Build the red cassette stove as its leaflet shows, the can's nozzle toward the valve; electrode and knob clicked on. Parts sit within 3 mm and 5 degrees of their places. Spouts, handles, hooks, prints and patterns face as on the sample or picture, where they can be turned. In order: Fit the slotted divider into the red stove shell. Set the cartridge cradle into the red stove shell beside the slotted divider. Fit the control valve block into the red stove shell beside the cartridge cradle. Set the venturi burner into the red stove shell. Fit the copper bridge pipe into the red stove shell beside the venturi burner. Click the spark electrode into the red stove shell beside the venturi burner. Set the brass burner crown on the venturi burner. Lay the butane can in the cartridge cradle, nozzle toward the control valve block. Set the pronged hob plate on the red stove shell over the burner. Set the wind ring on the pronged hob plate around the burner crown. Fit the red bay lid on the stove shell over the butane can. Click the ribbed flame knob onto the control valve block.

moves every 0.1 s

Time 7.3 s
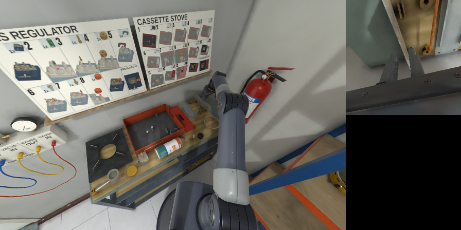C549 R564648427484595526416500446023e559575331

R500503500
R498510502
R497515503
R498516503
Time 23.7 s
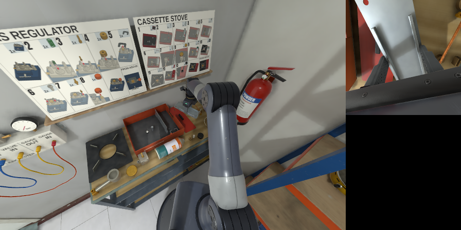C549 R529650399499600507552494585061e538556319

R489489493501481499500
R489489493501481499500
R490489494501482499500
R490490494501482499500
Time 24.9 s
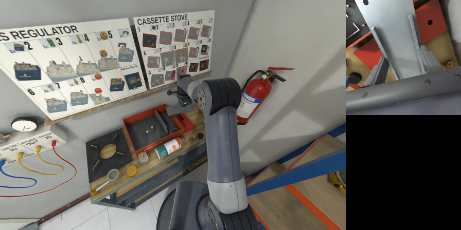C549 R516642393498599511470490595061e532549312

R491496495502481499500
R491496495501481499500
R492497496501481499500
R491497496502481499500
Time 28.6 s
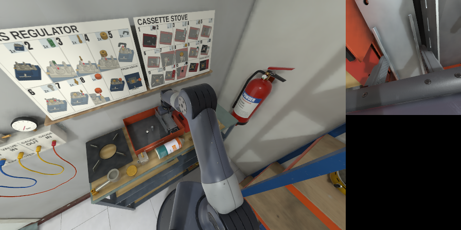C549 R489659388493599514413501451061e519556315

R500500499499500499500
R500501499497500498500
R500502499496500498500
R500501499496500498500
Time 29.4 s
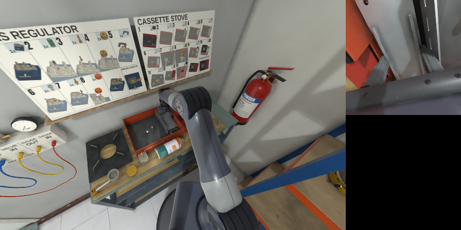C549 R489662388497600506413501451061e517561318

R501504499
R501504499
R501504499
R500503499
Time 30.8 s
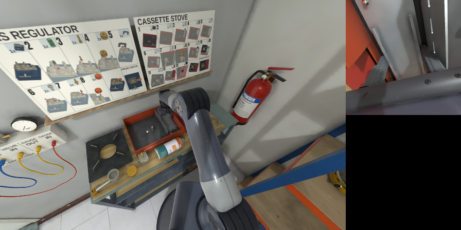C549 R489665388497600505413500451064e517562319

R503495495
R506490490501500500500
R505485491503500501500
R503483494503500502500
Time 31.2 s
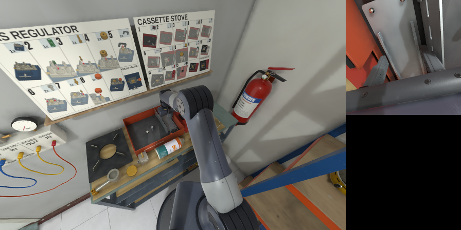C549 R490661386497600507413501451064e518558316

R502481496503500502500
R502480497503500502500
R502477497503500502500
R502473497
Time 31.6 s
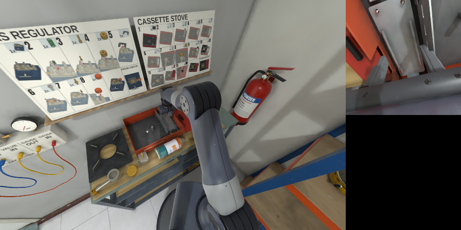C549 R491654385494599511413500451064e521551311

R501474493502500501500
R498479489
R493485480500500500500
R488490471498500499500
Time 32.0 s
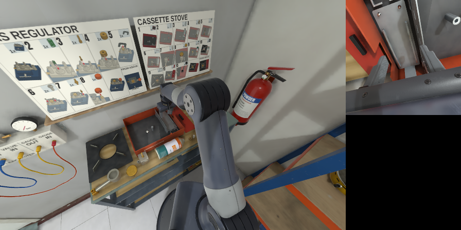C549 R489644380493599513413501451064e522545305

R483492461498499499500
R481494455497500499500
R479496452497500499500
R478498452497500499500
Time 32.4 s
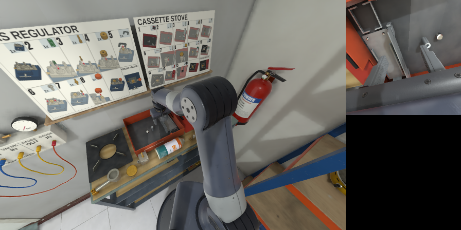C549 R481642362495599510413500451064e519539295

R477499451497500499500
R478499451497499499500
R477499450497499499500
R478499451497500499500
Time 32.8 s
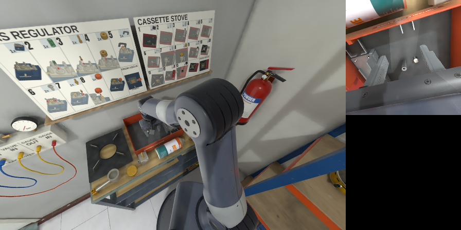C549 R472642343496600506413500450064e516535285

R479501453497500499500
R480502456497500499500
R483505461497499499500
R487508468498499499500
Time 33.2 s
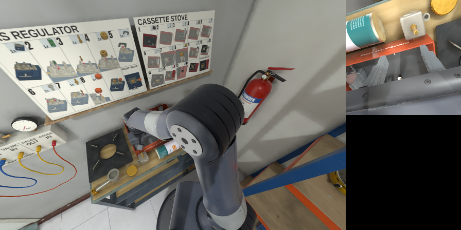C549 R463643324498600502413500450064e513533278

R491513478
R493516487499500499500
R495515495
R498511499
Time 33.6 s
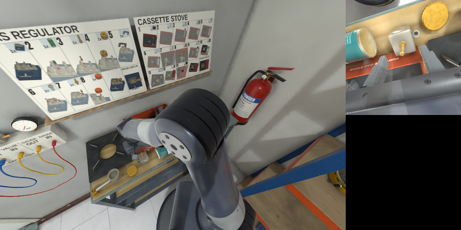C549 R458649316500600501414501449064e508535278

R500506500
hold
hold
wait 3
R501499501
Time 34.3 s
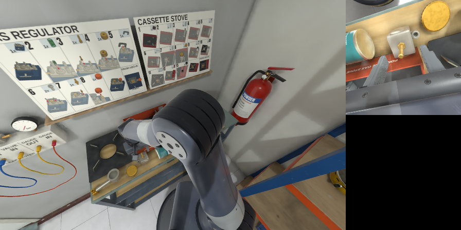C549 R458651316500600501414500449064e507536278

hold
R501500500
hold
hold
R501507500
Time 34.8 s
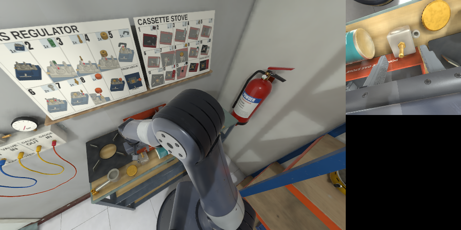C549 R458651316500600501414500449064e507536278

R500515500
R501519499
R501519499
R501514499
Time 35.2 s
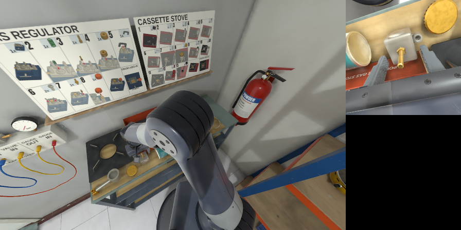C549 R458659316500600501414500449064e504539281

R501508500
R501503500
hold
hold
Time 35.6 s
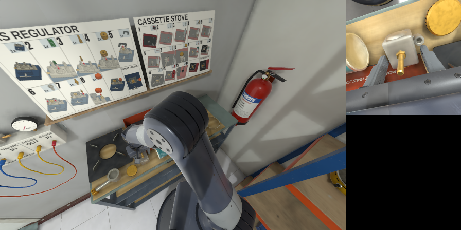C549 R458661316500600501414500449064e503540282

R501499499500500500471
hold
hold
R500500500
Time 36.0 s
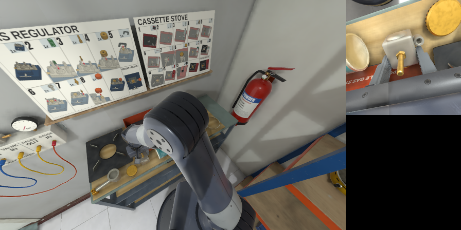C549 R458661316500600501414500449048e503540282

hold
hold
hold
hold
R501494500
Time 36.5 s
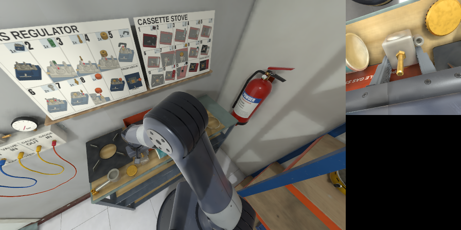C549 R458661316500600500414500449047e503540282

R502486500
R508478499
R514472498499500499500
R520468503
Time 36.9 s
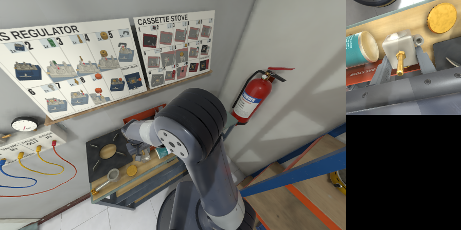C549 R462651316501600500414501449047e508536279

R525467510498501499500
R530469519
R532474527
R533481533
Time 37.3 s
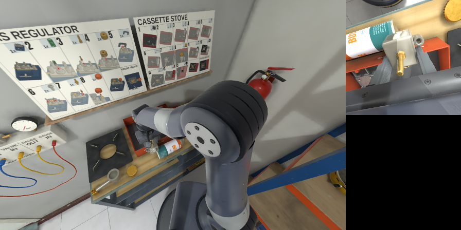C548 R475639325501600498413500450047e519531277

R534487538
R534493541
R533496543
R533498542501500500500
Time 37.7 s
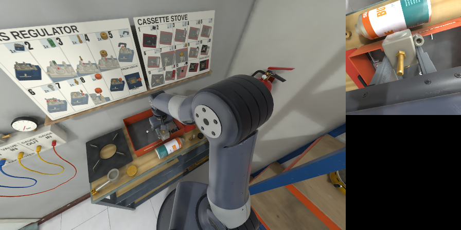C549 R489636343501600498413500450047e524531283

R532500541
R530503538502500500500
R525507533
R519511525501501500500
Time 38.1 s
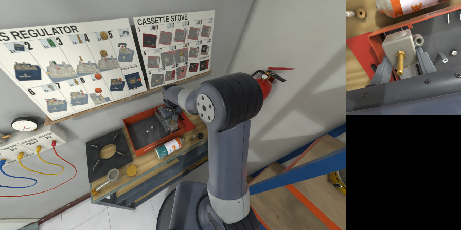C549 R501638359501600500413501450047e527535292

R513516518
R507522509501500500500
R503527503
R501526498
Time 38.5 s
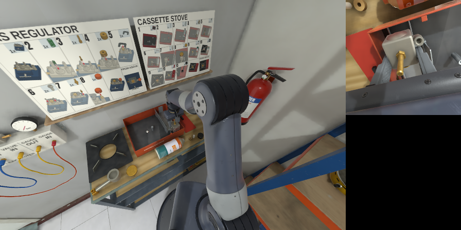C549 R503649362501600500413501450047e526539299

R502522496
R502515496
R502508497
R501504498
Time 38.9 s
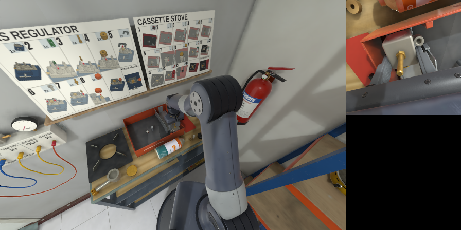C549 R504655361501600500413501450047e525542302

hold
R501499499
hold
hold
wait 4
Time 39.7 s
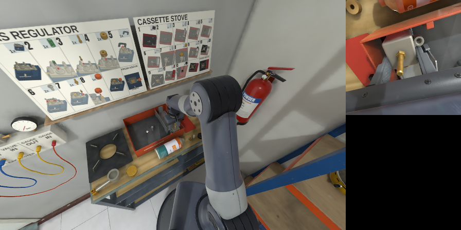C549 R504655361501600500413501450047e525542302

R502501498
R503504497
R502505498
R501504499
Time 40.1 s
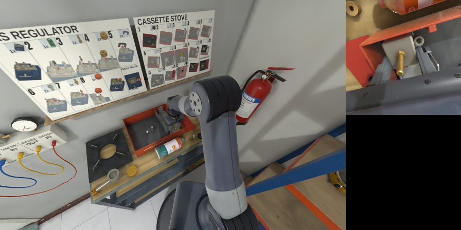C549 R504657361501600500413501450047e525542302

R501503499
R501503499
R501503500
R500502499
